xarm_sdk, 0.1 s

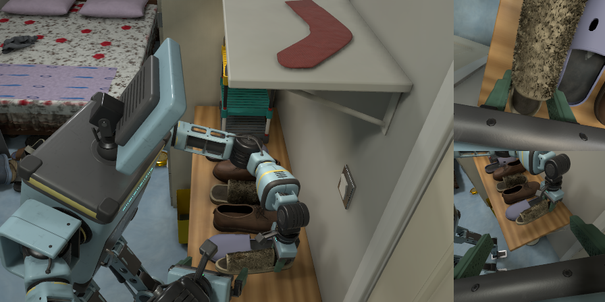R 444 -216 447, 5 81 -58, 99 3 12, 110. L 549 82 114, -9 -6 -99, -43 90 -1, 45. Base. Camera 574 -662 1152, -20 74 -64, 95 30 5
right.set_servo_cartesian([443.7, -215.5, 446.7, 168.5, -53.7, 101.0])
right.set_gripper_position(850)
left.set_servo_cartesian([549.3, 81.6, 114.2, -179.2, -6.3, -154.5])
left.set_gripper_position(346)
base.move(0.0, 0.0, 0.0)

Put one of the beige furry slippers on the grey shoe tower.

right.set_servo_cartesian([443.7, -215.0, 446.0, 168.6, -53.7, 100.9])
left.set_servo_cartesian([525.8, 124.8, 127.9, -179.9, -7.3, -139.8])
left.set_gripper_position(280)
base.move(-0.2, 0.1, 0.0)
